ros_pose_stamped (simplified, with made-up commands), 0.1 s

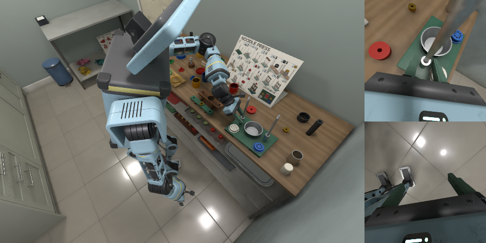R 118 -300 393, 0 0 -100, -2 -100 0, 110. L 516 -48 932, 57 -40 -72, -57 -82 0, 34. Base. Camera 207 -619 1716, -3 60 -80, 100 -6 -8
right_pose: {position: {x: 0.1177, y: -0.3004, z: 0.3929}, orientation: {x: -1.000, y: 0.008, z: -0.001, w: 0.001}}
right_gripper: {position: 0.1100}
left_pose: {position: {x: 0.5156, y: -0.0481, z: 0.9317}, orientation: {x: 0.885, y: -0.275, z: 0.360, w: 0.112}}
left_gripper: {position: 0.0342}
base: {forward: 0.0000, left: 0.0000, turn_left: 0.000}

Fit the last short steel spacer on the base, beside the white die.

right_pose: {position: {x: 0.1180, y: -0.3005, z: 0.3930}, orientation: {x: -1.000, y: 0.008, z: -0.002, w: 0.001}}
left_pose: {position: {x: 0.5155, y: -0.0480, z: 0.9325}, orientation: {x: 0.885, y: -0.275, z: 0.359, w: 0.112}}
left_gripper: {position: 0.0359}
base: {forward: 0.0001, left: -0.0001, turn_left: 0.000}
